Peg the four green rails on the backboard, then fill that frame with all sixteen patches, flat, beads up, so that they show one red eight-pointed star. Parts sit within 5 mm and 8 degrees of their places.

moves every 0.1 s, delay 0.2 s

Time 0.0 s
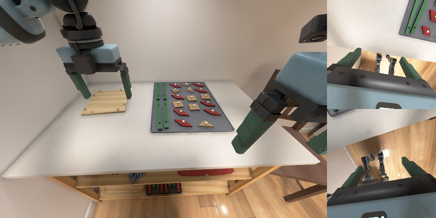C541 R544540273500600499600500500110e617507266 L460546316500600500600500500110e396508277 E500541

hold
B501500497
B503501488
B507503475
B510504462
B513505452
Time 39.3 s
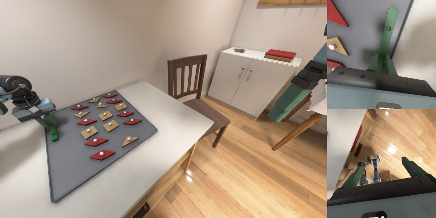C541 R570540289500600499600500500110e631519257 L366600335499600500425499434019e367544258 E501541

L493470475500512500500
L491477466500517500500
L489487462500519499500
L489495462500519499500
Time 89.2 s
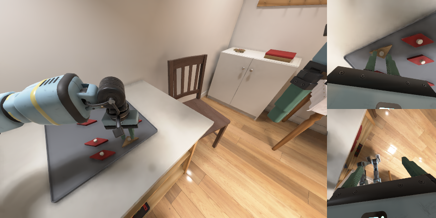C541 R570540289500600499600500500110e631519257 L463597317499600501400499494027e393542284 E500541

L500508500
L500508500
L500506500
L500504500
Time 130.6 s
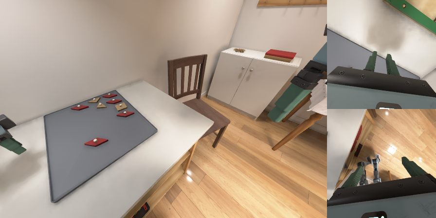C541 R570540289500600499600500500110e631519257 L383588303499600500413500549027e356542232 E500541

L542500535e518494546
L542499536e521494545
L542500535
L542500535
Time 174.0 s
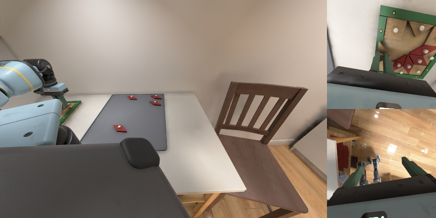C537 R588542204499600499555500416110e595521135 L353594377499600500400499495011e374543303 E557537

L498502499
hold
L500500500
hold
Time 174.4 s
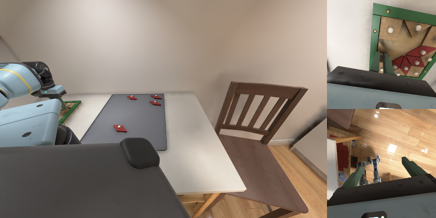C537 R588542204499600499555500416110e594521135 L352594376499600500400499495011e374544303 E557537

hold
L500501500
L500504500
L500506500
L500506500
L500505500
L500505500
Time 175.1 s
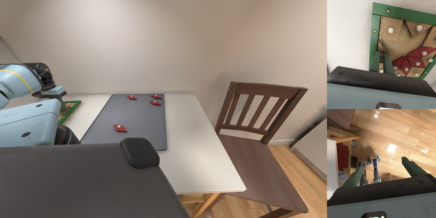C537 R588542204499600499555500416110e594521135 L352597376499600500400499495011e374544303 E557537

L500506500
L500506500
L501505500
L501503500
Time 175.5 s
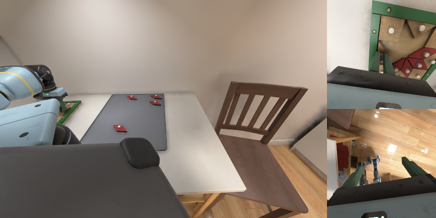C537 R588542204499600499555500416110e594521135 L352599376499600500400499495011e374545303 E557537

hold
L500501500
hold
hold
L500500500500500500516
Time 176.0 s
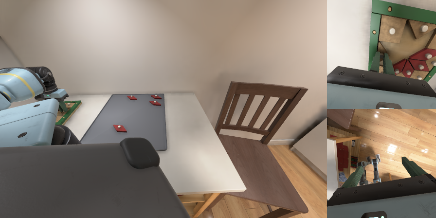C537 R588542204499600499555500416110e594521135 L352600376499600500400499495011e374546303 E557537

hold
hold
hold
L500499500
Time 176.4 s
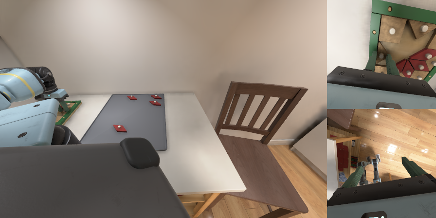C537 R588542204499600499555500416110e594521135 L352600376499600500400499495027e374546302 E557537

L500496500
L501491500500501500500
L506482502500504500500e501496500
L511475504500507500500
L520479507500513500500
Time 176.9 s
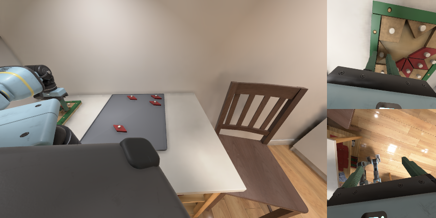C537 R588541204499600500555500416110e594520135 L353595377499600500400499497027e374544302 E557537

L528487510500519500500
L533495512500522500500
L534499512499522500500e504502510
L535500512499522500500
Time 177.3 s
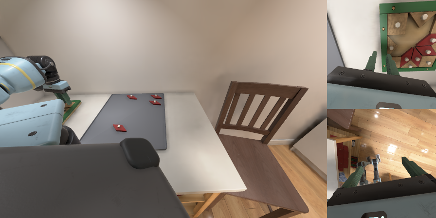C537 R588541204499600499555500416110e594520135 L366589381499600500404499526027e375540304 E557537

L534500512500523499500
L534500512500523499500
L534500512500522500500e507501515
L535500513500523500500e508502516
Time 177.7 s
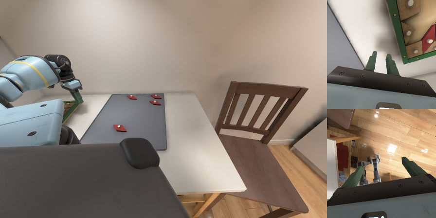C537 R588541204499600499555500416110e594520135 L379589386499600500416500553027e377541309 E557537

L534500513500523500500e508502514
L534500512500522500500e509501515
L534500512500522500500e510501516
L534500512500522500500e511500516
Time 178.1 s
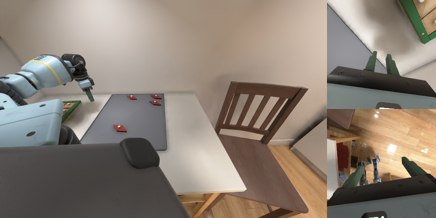C537 R588541204499600499555500416110e594521135 L394589392499600500438499579027e381542316 E557537

L535500513500523499500e513500519
L535500512500523499500e514501520
L534500512500523500500e515500520
L533500512500522500500e516501519
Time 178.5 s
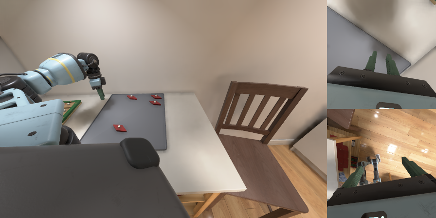C537 R588541204499600499555500416110e594521135 L410589398499600500472500596027e386542324 E557537

L534500512500522500500
L535500512500522500500
L535500513500523500500
L534500513500523500500
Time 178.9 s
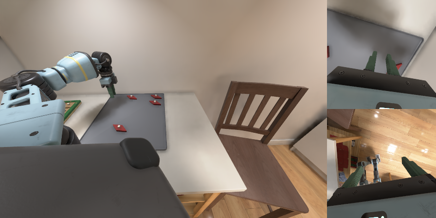C537 R588541204500600500555500416110e594520135 L425589403499600500506500600027e393542332 E557537

L534500512500522500500
L534500512500522499500
L534500512500523499500
L534500512500523500500
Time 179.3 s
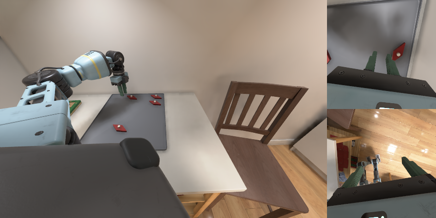C537 R588541204499600499555500416110e594520135 L439589409500600499539501592027e403542340 E557537

L534500512501523500500
L534500512501522500500
L534499513500522500500
L535500513500523500500
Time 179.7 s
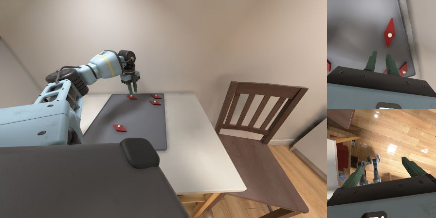C537 R588541204500600499555500416110e594520135 L454589414499600500567501574027e414544347 E557537

L534500512500522500500e531498512
L534500512500522500500
L534500512501523500500
L533505511501522500500
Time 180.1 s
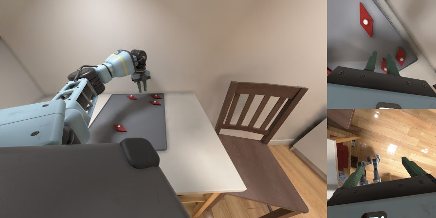C537 R588541204500600499555500416110e594520135 L467589419499600499586501551027e429544353 E557537

L531509512500520500500
L526514510500517500500
L521517508500514500500
L514515505501510500500
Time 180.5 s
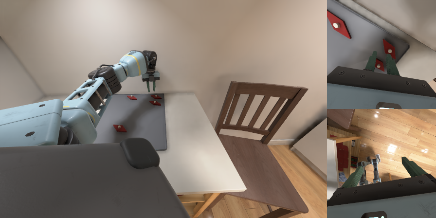C537 R588541204499600499555500416110e594521135 L480593424499600499597501523027e445545356 E557537

L510511503501506500500
L505506502500503500500
hold
L500501501
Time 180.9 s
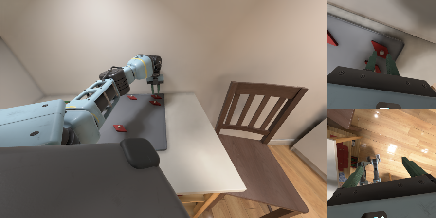C537 R588541204499600499555500416110e594521135 L485598425499600500599501513027e451546356 E557537

hold
L500500500
hold
hold
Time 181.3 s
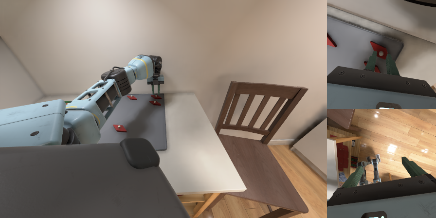C537 R588541204499600499555500416110e594521135 L485598425499600500599501513027e452546356 E557537

hold
L500503500
L500507500
L500509500
L499510500
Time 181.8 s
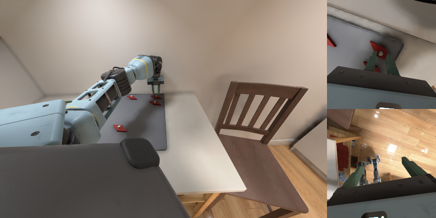C537 R588541204499600499555500416110e594521135 L485600425499600500599501513027e452547356 E557537

L500508500
L500504500
hold
hold
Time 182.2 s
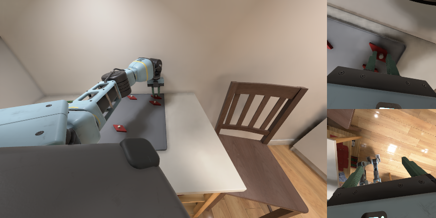C537 R588541204499600499555500416110e594521135 L485602425499600500599501513027e452548356 E557537

L500500500500500500473
hold
hold
hold
hold
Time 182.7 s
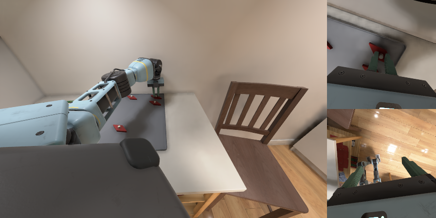C537 R588541204499600499555500416110e594521135 L485602425499600500599501513011e452548356 E557537

hold
L500496499
L498490499
L490479496500497499500
L481471493500494499500
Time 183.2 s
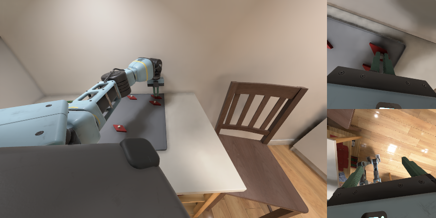C537 R588541204499600499555500416110e594521135 L484599425499600500599501513011e451547356 E557537

L467471487500489500500
L458477483500486500500
L451487481499484500500
L448495480499483500500
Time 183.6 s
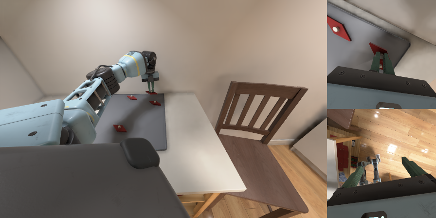C537 R588541204499600500555500416110e594521135 L470588419500600501595500530011e433544354 E557537

L448499479499483500500
L448500479499483500500
L448500480499483500500
L448500480500483500500e459498474
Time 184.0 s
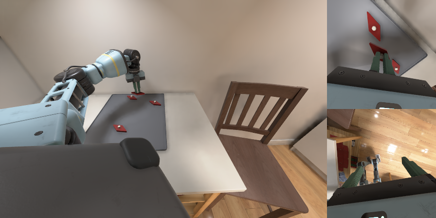C537 R588541204499600500555500416110e594521135 L450588411500600500586500550011e411543346 E557537

L448500480500483500500e463501473
L448501479499483500500
L448500479499483500500
L448500480500484500500
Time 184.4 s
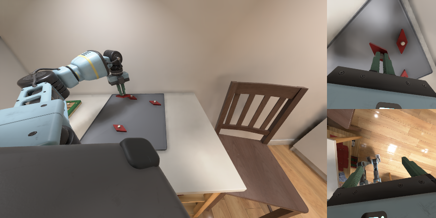C537 R588541204499600500555500416110e594520135 L425588401500600499568500573011e395542333 E557537

L448500480500484500500e475501471
L448500480500483500500e477503470
L449500480500483500500e480501471
L448500480499483501500e483499472
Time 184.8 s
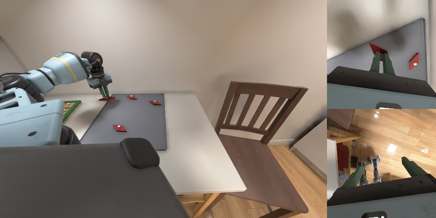C537 R588541204499600500555500416110e594520135 L405588393500600500551500586011e383542320 E557537

L448500480499483501500e486499475
L448500480500483500500e487500475
L448500480500483500500e489500477
L447500479500483500500e490500478
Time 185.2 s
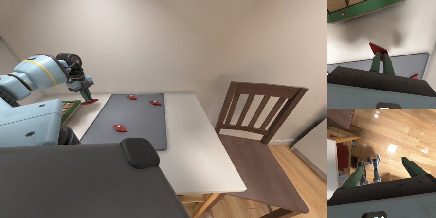C537 R588541204499600499555500416110e594520135 L383587384500600499528501596011e377542308 E557537

L449501480500483500500e492499481
L449501480500483501500e494498485
L448500480500483501500e496498488
L448500480500484500500e498499491
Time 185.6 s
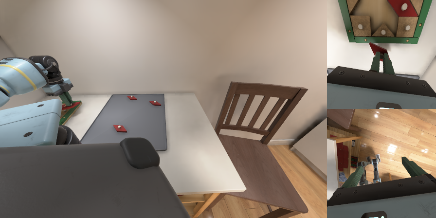C537 R588542204499600499555500416110e594520135 L358588374500600499499501600011e373542300 E557537

L451502481500484500500e499499495
L454505482500485501500
L460510485500487501500
L468513488500490501500
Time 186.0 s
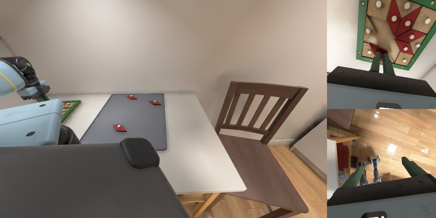C537 R588541204500600500555500416110e594520135 L339589366500600499478501598011e373541298 E557537

L478513492500493500500
L486510495500495500500
L493506498
hold
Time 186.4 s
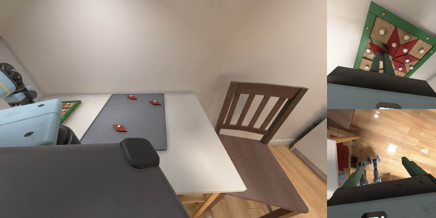C537 R588541204499600500555500416110e594520135 L329594362501600500467501594011e373543300 E557537

L500501500
hold
hold
hold
hold
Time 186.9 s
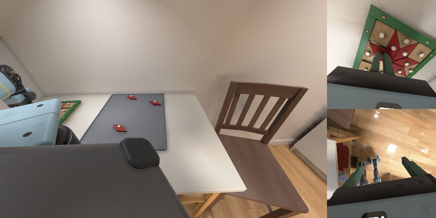C537 R588541204499600499555500416110e594520135 L328595362500600499466501594011e373543300 E557537

L500501500
L500503500
L500505499
L501506499
L500506500
L500505501
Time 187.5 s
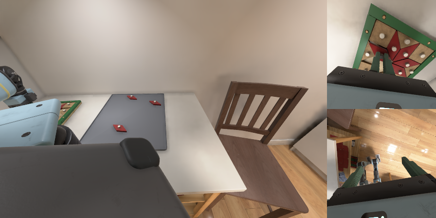C537 R588541204499600499555500416110e594520135 L328597362500600499466501594011e373544300 E557537

L500505500
L500505499
L499505497500499500500
L499504497
